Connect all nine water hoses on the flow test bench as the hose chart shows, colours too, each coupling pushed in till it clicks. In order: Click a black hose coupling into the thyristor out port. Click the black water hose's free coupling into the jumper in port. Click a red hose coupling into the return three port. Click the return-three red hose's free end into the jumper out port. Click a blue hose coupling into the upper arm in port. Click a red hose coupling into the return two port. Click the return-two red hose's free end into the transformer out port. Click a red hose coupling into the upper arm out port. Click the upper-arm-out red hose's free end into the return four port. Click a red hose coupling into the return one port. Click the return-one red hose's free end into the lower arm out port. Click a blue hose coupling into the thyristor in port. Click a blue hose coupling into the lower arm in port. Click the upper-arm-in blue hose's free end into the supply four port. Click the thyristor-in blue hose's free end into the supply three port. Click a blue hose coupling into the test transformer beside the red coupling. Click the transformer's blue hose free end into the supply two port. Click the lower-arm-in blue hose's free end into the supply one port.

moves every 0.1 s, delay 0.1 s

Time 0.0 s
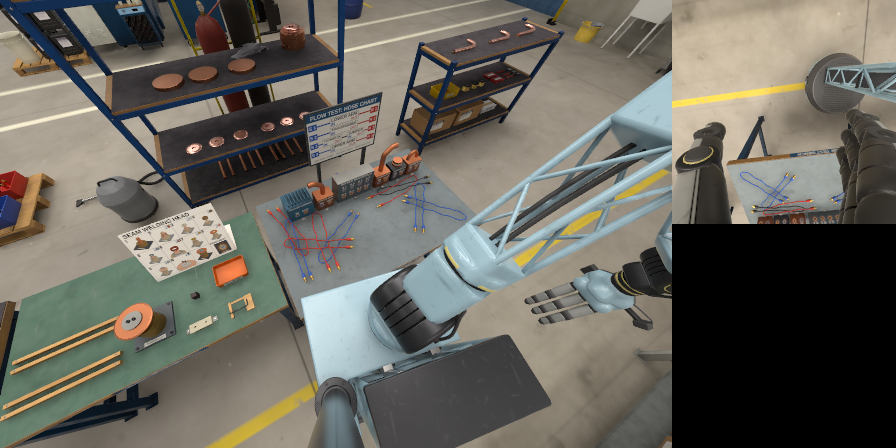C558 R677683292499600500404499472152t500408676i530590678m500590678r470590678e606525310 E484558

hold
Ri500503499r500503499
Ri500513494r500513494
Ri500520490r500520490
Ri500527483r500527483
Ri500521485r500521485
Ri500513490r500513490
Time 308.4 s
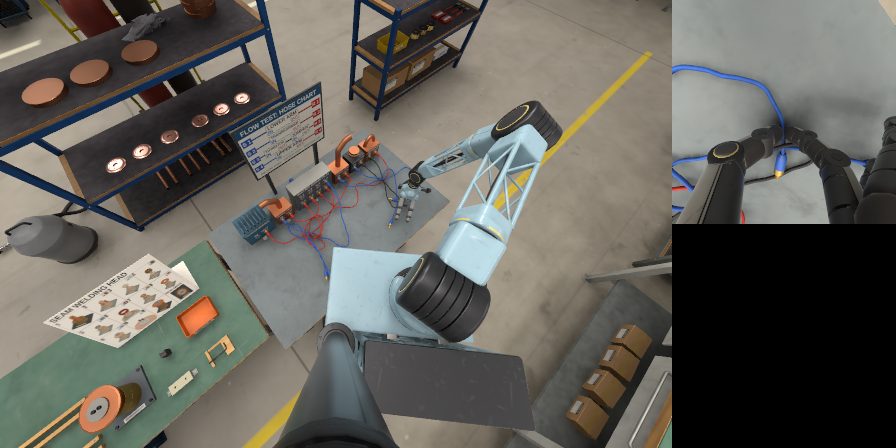C568 R599790406500600500479500402000t500487677i530625657m500510679r470624658e626617364 E505568

Rt500505498m500492497
Rt500513494i500495505m500480490r500498502
Rt500521490i500493506m500469483r500494505
R502502498t500523488i500493506m500465480r500490508
R507497497i500490508
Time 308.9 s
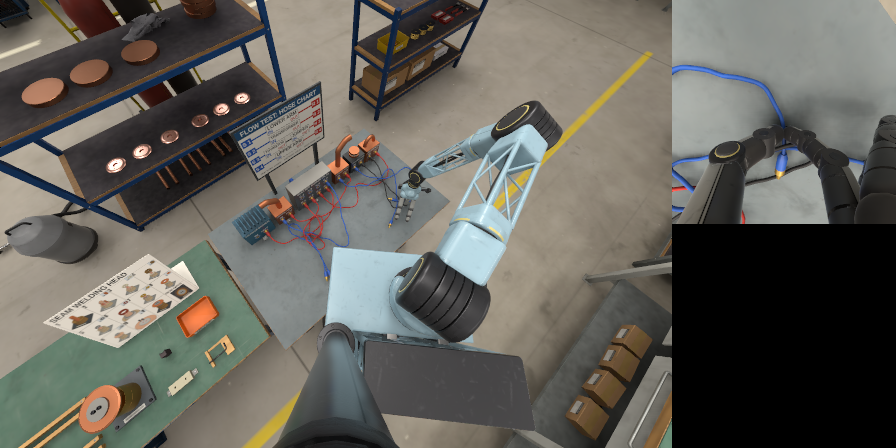C568 R599790406500600500479500402000t500489676i530619662m500508679r470620661e626617364 E505568

R513494496i500494505r500492506
R516494496i500495503r500492505
R517496496i500497502r500492505
R518497497i500496502r500492505
R518497497i500495503r500492505
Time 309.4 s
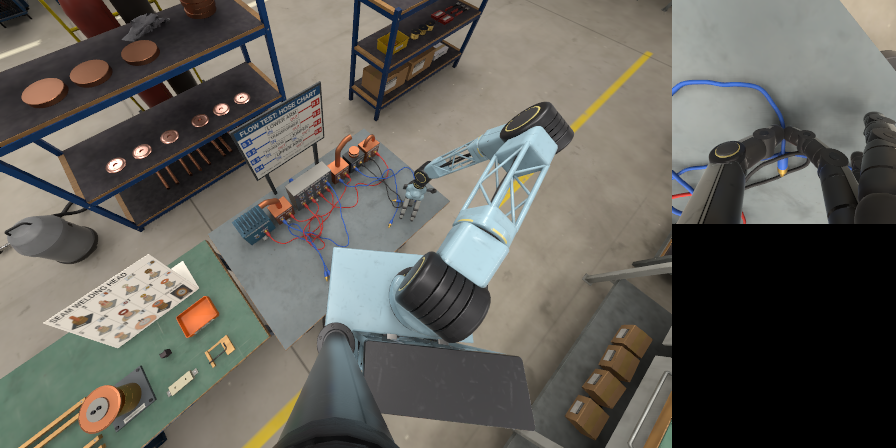C568 R606788404500600500479500402000t500489676i530609669m500508679r470607670e630615361 E505568

R517498496
R514499496i500495503
hold
hold
hold
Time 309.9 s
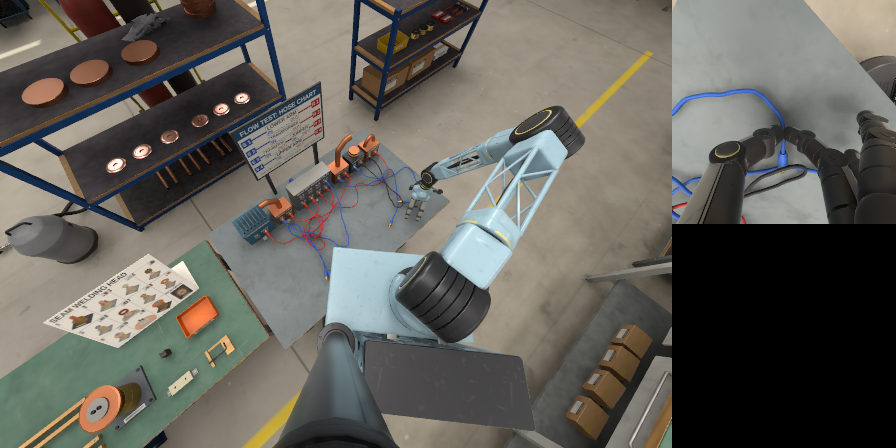C568 R612788403500600500479500402000t500489676i530602674m500508679r470600675e634615357 E505568

Ri500499500
hold
R500499500i500498500
Ri500497501
Ri500496502
Ri500496502
hold
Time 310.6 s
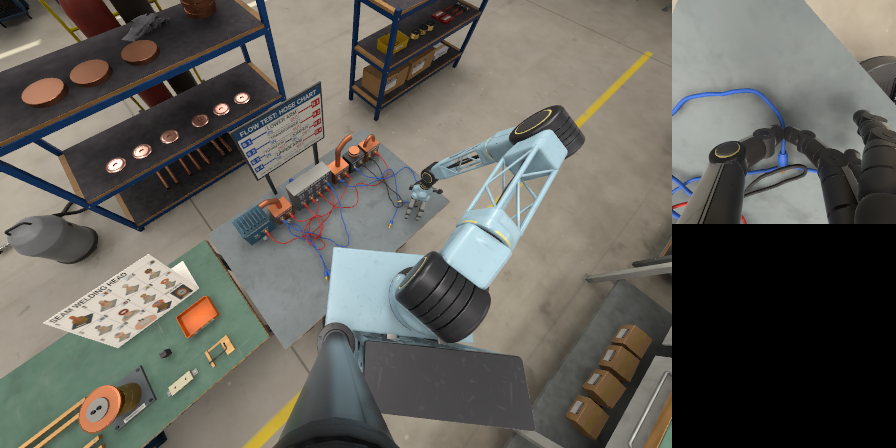C568 R612788403500600500479500402000t500489676i530597675m500508679r470600675e634614357 E505568

hold
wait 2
R508500498
R516500496
R522501495
R522501495e516506486
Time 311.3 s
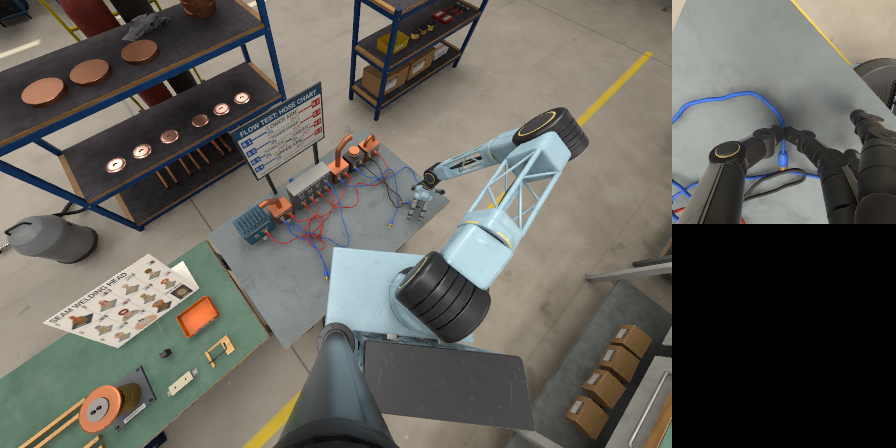C568 R616788402500600500479500402000t500489676i530595676m500508679r470600675e636614355 E505568

R522502495
R522504495
R518507496500501500500
R512509497
R506506499
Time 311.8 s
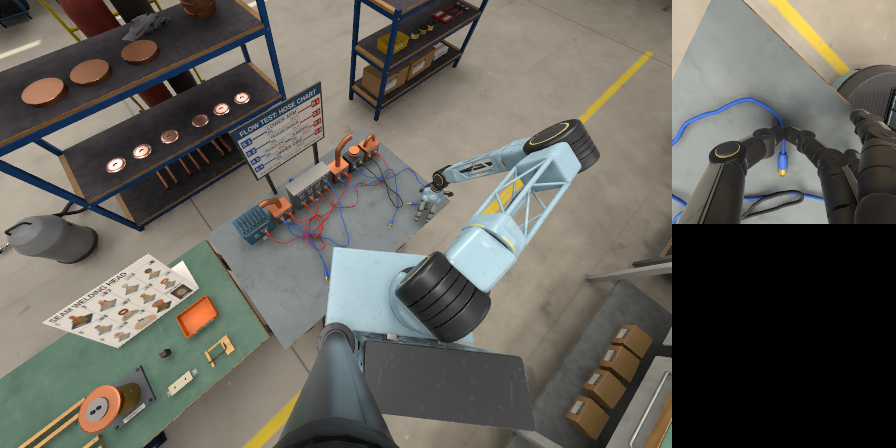C568 R626790400499600500478500402000t500489676i530595676m500508679r470600675e643617349 E505568

hold
hold
Rt500522489m500467481r500500499
R501501500t500515492i500508496m500476486r500506496
R501500500t500502497i500519490m500495495r500518489
R500499500t500493500i500522486m500508499r500522485
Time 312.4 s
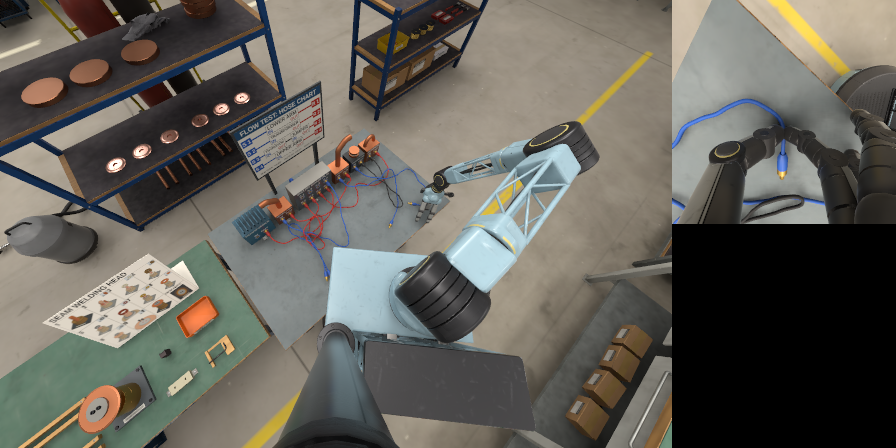C568 R627790400500600500478500402000t500489676i530596676m500508679r470601674e644618348 E505568

R496499500500499500500t500492500i500520486m500510500r500517487
R491500501t500492500m500509500
R488501502500499499500t500495500i500510492m500505500r500505496
R488502502500499499500i500505496r500504496
R490503502i500503497r500502498
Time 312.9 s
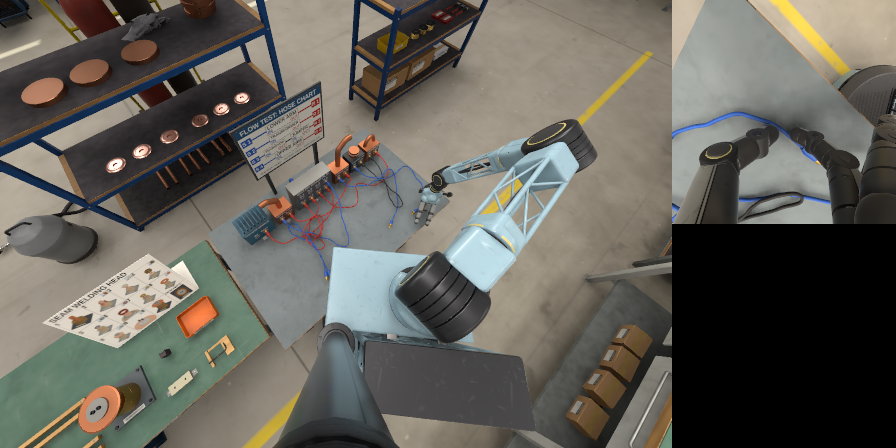C568 R624790400500600500479500402014t500480675i530622660m500518678r470623659e642618350 E505568

R492504501500499500500t500502500i500500499m500496499r500500499
Rt500508498i500497502m500487496r500494505
R496504500t500513495i500495504m500479491r500493506
Rt500513495i500494504m500481492r500492506
Rt500508498i500495504m500492497r500492506
